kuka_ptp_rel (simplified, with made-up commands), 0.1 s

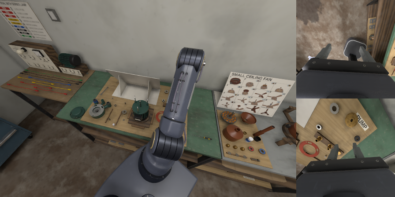R joints 55 34 -19 74 5 55 -60, 252 -685 144, 0 1 -100, -19 -98 -1, 46. L joints -33 32 -77 86 16 74 -26, 436 399 324, 0 -1 -100, 26 -96 1, 92. Torso joints 564. Base. Head -46 52. Camera 25 -56 792, 43 -45 -78, -72 -69 0

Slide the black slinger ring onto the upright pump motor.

R: PTP_REL {A1 2.12, A2 2.69, A3 0.55, A4 -2.62, A5 0.88, A6 -0.22, A7 -1.51}
